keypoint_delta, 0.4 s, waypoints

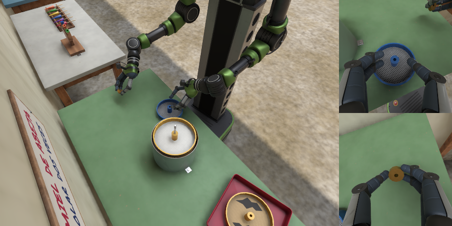R -252 771 713, -50 69 -53, -59 19 79, 24, tips 0 -21 146, 12 20 147, -12 20 146. L 21 762 631, -73 66 -16, -21 0 98, 50, tips 0 34 145, 12 -33 147, -12 -33 147. Base. Camera 840, 0 81 59, 100 0 0

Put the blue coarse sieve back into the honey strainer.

R500500500491502513509497488t500509497i500491497m500495499 L498508500502500496499500506t500496500i500504500m500505500 B500500500
